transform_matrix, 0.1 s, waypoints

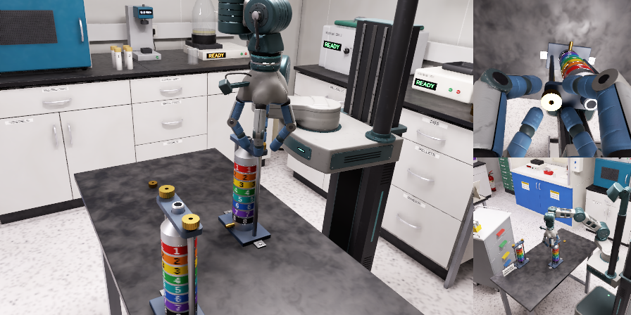R 434 311 256, 0 0 -100, -53 -85 0, 41, tips 0 -30 158, 30 0 158, 0 30 158, -30 0 157. Base. Camera 801 999 573, -38 -83 -42, -92 40 4
matrix: 0.847 -0.532 -0.003 0.434 -0.532 -0.847 0.000 0.311 -0.003 0.002 -1.000 0.256; gripper: 0.041; thumb: 0.000 -0.030 0.158; index: 0.030 0.000 0.158; middle: 0.000 0.030 0.158; ring: -0.030 0.000 0.157
base: 0.000 0.000 0.000

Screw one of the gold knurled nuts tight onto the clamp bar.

matrix: 0.845 -0.534 -0.003 0.434 -0.534 -0.845 0.000 0.311 -0.003 0.001 -1.000 0.257; gripper: 0.030; thumb: 0.000 -0.023 0.155; index: 0.019 0.000 0.154; middle: 0.000 0.020 0.154; ring: -0.020 0.000 0.154
